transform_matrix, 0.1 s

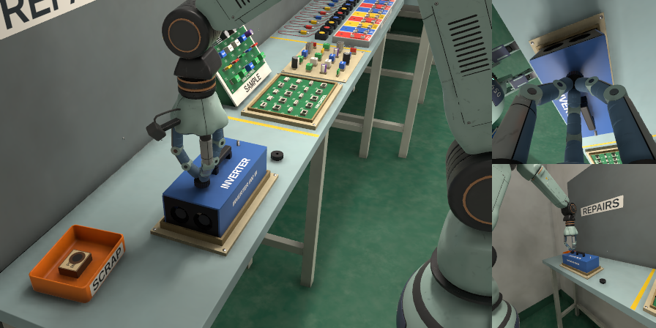R 406 44 117, -1 0 -100, 66 -75 0, 4, tips 0 -10 147, 9 5 147, -9 5 146. Base. Camera 48 700 613, 33 -77 -54, -92 -39 0
matrix: 0.751 0.660 -0.006 0.406 0.660 -0.751 -0.003 0.044 -0.007 -0.002 -1.000 0.117; gripper: 0.004; thumb: 0.000 -0.010 0.147; index: 0.009 0.005 0.147; middle: -0.009 0.005 0.146
base: 0.000 0.000 0.000

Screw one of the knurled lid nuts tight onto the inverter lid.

matrix: 0.337 0.942 -0.002 0.407 0.942 -0.337 0.002 0.044 0.001 -0.003 -1.000 0.117; index: 0.008 0.005 0.147
